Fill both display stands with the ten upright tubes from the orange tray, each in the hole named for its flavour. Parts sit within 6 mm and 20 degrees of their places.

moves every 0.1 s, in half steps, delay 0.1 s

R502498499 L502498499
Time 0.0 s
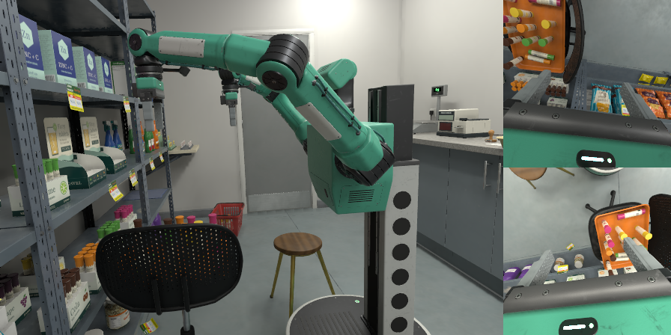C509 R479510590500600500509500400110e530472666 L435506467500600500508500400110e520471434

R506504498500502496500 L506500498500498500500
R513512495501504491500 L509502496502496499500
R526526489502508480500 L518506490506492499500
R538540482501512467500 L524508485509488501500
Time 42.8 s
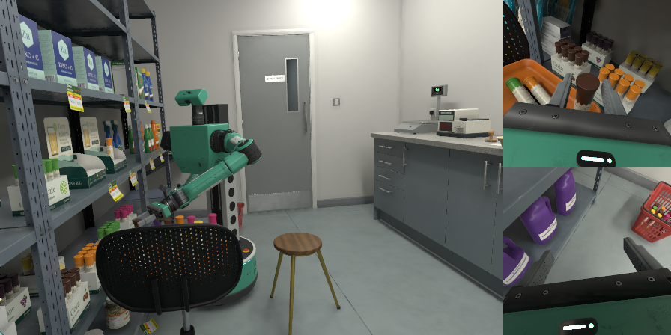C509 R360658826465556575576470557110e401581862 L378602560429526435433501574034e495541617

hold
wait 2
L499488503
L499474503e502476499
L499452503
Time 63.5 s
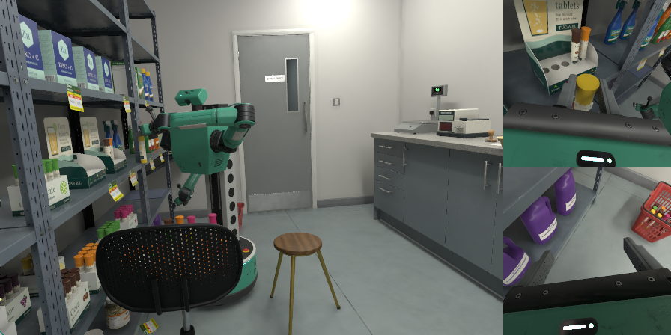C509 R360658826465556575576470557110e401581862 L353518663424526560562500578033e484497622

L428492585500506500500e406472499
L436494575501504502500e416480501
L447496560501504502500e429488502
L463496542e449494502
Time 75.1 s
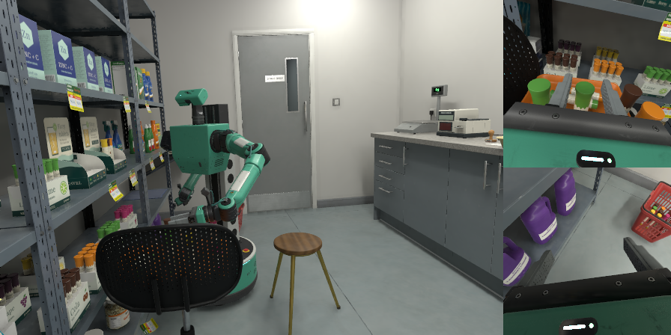C509 R360658826465556575576470557110e401581862 L418597536402514489489501599046e502549620

L485520500
L490510502500500500500
L494504502
hold
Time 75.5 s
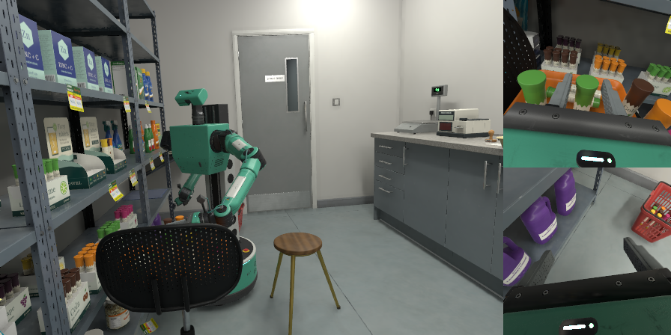C509 R360658826465556575576470557110e401581862 L415601536402514489489500599046e499551619

hold
L501496502500500500482
hold
hold
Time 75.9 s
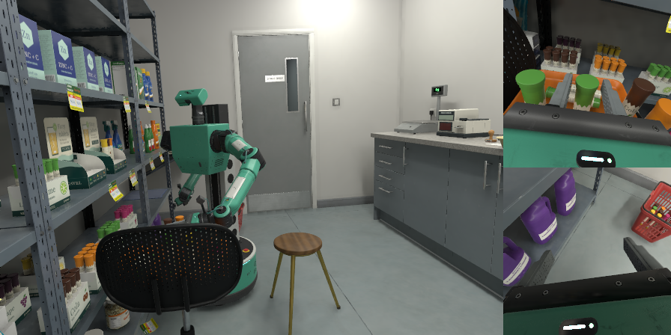C509 R360658826465556575576470557110e401581862 L415601536402514489489500599034e499551619

hold
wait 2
L499486503
L499474503
L501452502e513470501
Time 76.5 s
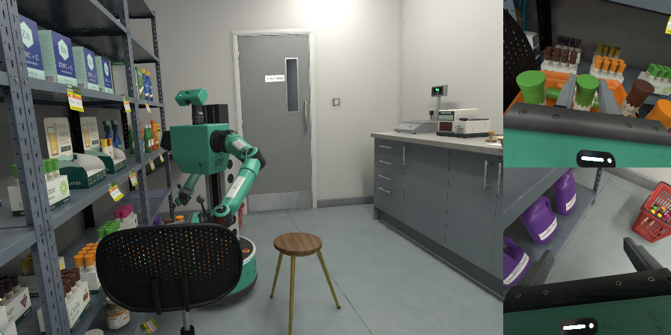C509 R360658826465556575576470557110e401581862 L415599536402514489489500599033e500550619

L500434504e521460504
L499414503498498501500e529454507
L501404502498494501500e538452512
L501396502500492500500e538450512
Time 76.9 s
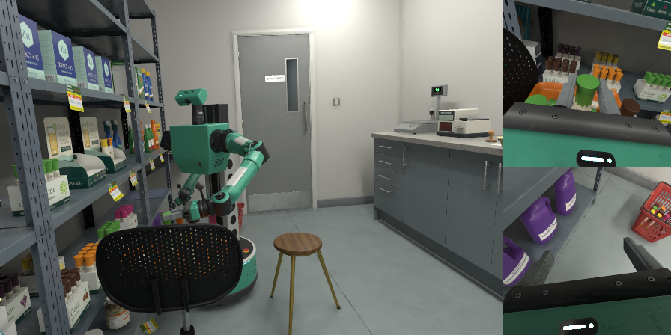C509 R360658826465556575576470557110e401581862 L415584536402514487487500599033e506541621

L500388504500492500500e536450517
L496386506500492500500e534448518
L491386510500490500500
L478390520498488501500
